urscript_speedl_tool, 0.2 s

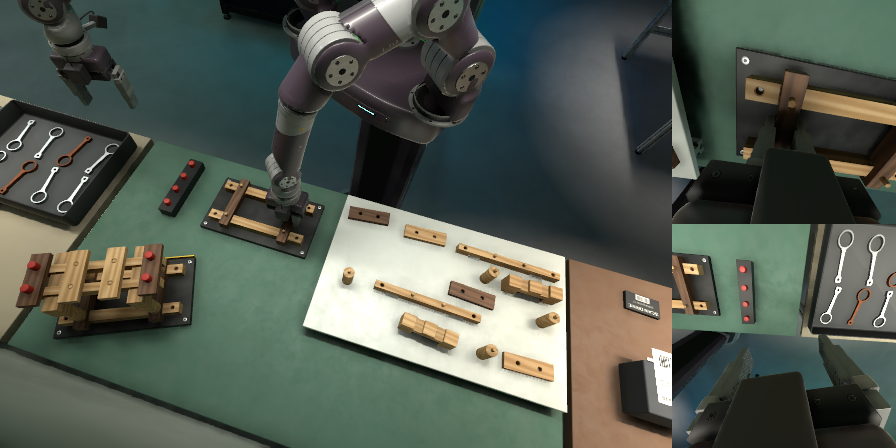R -490 595 629, 0 100 0, -100 0 4, 94. L -79 825 453, 1 100 1, -96 1 29, 25. Base. Camera 819, 5 88 47, 100 -5 0

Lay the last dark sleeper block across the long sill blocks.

speedl(in_tool([0.000, 0.000, 0.000, 0.00, 0.00, 0.00]), a=5) # right
rq_move(0) # right
speedl(in_tool([0.000, -0.001, 0.003, 0.00, 0.00, 0.00]), a=5) # left
rq_move(157) # left
set_base([0.000, 0.000, 0.00])
